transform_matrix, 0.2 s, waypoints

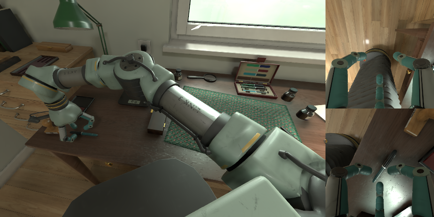R 520 158 790, 0 0 -100, 87 -49 0, 39, tips 0 -28 133, 24 13 133, -24 14 132. L 326 405 901, 0 0 -100, 100 0 0, 71, tips 0 44 147, 37 -22 147, -37 -22 147. Base. Head -23 46. Camera 99 -28 1251, 64 -27 -72, -39 -92 0
right matrix: 0.493 0.870 0.000 0.520 0.870 -0.493 0.005 0.158 0.004 -0.003 -1.000 0.790; gripper: 0.039; thumb: 0.000 -0.028 0.133; index: 0.024 0.013 0.133; middle: -0.024 0.014 0.132
left matrix: 0.004 1.000 -0.002 0.326 1.000 -0.004 0.001 0.405 0.001 -0.002 -1.000 0.901; gripper: 0.071; thumb: 0.000 0.044 0.147; index: 0.037 -0.022 0.147; middle: -0.037 -0.022 0.147
base: 0.000 0.000 0.000
head: -0.397 0.801

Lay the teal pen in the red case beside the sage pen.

right matrix: 0.493 0.870 -0.001 0.529 0.870 -0.493 0.005 0.154 0.004 -0.003 -1.000 0.775; gripper: 0.030; thumb: 0.000 -0.023 0.133; index: 0.019 0.011 0.133; middle: -0.020 0.012 0.132
left matrix: 0.004 1.000 -0.002 0.326 1.000 -0.004 0.002 0.405 0.002 -0.002 -1.000 0.901; gripper: 0.072; thumb: 0.000 0.044 0.146; index: 0.038 -0.022 0.147; middle: -0.038 -0.022 0.147
